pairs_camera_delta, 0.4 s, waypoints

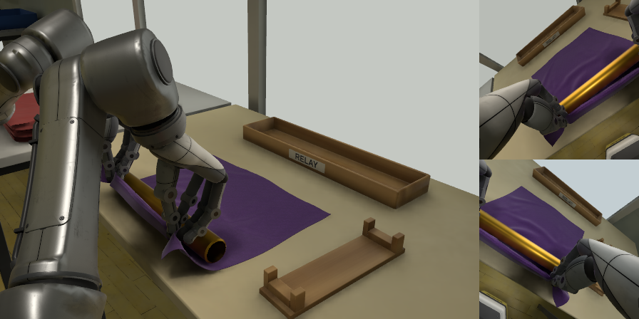R -84 92 603, -21 94 26, 78 0 63, 0, tips 17 44 135, 26 53 135, 7 52 136, -11 51 131. L -216 22 763, -21 95 25, -78 0 -63, 0, tips 17 -43 135, 26 -55 136, 5 -52 136, -11 -51 131. Base. Camera 390, -2 -91 -42

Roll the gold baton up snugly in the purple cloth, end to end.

R: position x=+27 y=-13 z=+17 rotation rx=-0.9 ry=-0.2 rz=+0.5 grip=+1 thumb thumb_x=+6 thumb_y=+41 thumb_z=-22 index index_x=-8 index_y=-24 index_z=-12 middle middle_x=-2 middle_y=-13 middle_z=-8 ring ring_x=+0 ring_y=+0 ring_z=+0 | L: position x=+27 y=-12 z=+16 rotation rx=-0.3 ry=-0.3 rz=+0.8 thumb thumb_x=+6 thumb_y=-41 thumb_z=-23 index index_x=-8 index_y=+25 index_z=-13 middle middle_x=+0 middle_y=+14 middle_z=-8 ring ring_x=+0 ring_y=+0 ring_z=+0 | base forward=+0 left=+0 turn_left=+0.0
